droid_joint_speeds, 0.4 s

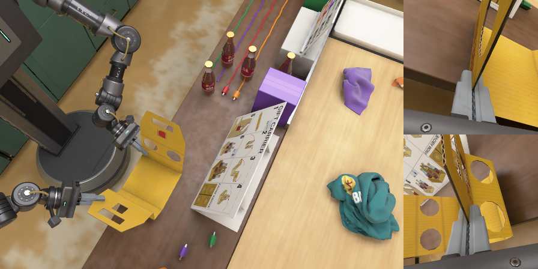R joints 87 52 -119 117 -2 -34 -39, 594 -211 174, 72 43 -54, 0 -78 -62, 1. L joints 55 15 -110 92 37 -67 -94, 594 25 33, 86 -14 -48, -1 -97 26, 1. Torso joints 777. Base. Camera 966 -214 1125, -18 34 -92, 89 45 -1

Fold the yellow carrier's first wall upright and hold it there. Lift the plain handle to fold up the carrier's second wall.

[-0.07, 0.04, -0.01, -0.32, 0.21, 0.42, 0.01, 1.00, 0.02, -0.19, 0.22, -0.31, -0.46, -0.19, -0.22, 1.00, 0.002, 0.000, 0.000, 0.000]
